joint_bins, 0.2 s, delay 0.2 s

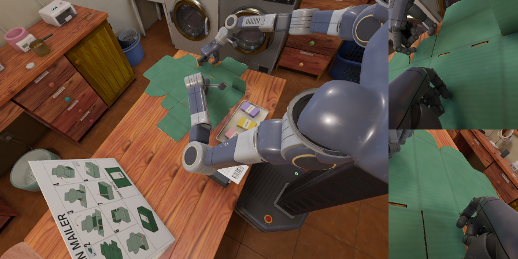R joints 28 63 -78 34 113 -52 -76, 656 -165 823, 9 16 -98, 51 84 18, 31, tips 15 15 107, 16 78 108, 6 44 74, -10 40 66, -22 39 60. L joints 26 49 -77 73 59 -53 -20, 530 5 819, 0 1 -100, -52 86 0, 30, tips 16 -16 107, 16 -78 107, 6 -43 74, -10 -40 66, -21 -39 60. Torso joints 601. Base. Camera 121 453 1550, 39 -31 -87, -75 -65 -10

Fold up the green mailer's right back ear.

129 131 127 133 126 128 135 79 129 128 127 128 128 128 128 128 128 128 128 128 128 128 128 128 128 128 128 128 128 128 90 128 128 128 128 127 128 128 128 128 128 128 128 128 128 128 128 128 128 128
